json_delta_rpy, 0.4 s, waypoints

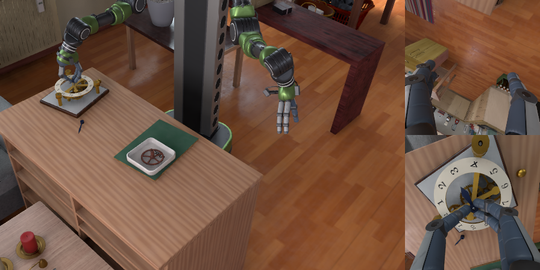R 540 -285 899, -4 1 -100, -90 43 4, 4, tips 0 -11 144, 12 10 145, -12 10 146. L 532 685 1057, 33 34 -88, -94 6 -33, 126, tips 0 75 145, 12 -74 147, -12 -74 147. Base. Camera 1761 930 2073, -67 -32 -67, -46 89 4

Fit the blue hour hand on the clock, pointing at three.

{"right": {"position": {"x": -0.8, "y": -0.3, "z": -10.5}, "rotation": {"roll": 0.0, "pitch": 0.1, "yaw": 0.0}, "grip": 0.00, "thumb": {"thumb_x": 0.0, "thumb_y": 9.9, "thumb_z": -4.0}, "index": {"index_x": 0.0, "index_y": -8.3, "index_z": -3.0}, "middle": {"middle_x": 0.0, "middle_y": -8.0, "middle_z": -3.0}}, "left": {"position": {"x": -0.1, "y": 0.0, "z": -0.1}, "rotation": {"roll": -0.1, "pitch": 0.0, "yaw": 0.0}}, "base": {"forward": 0.0, "left": -0.1, "turn_left": 0.0}}
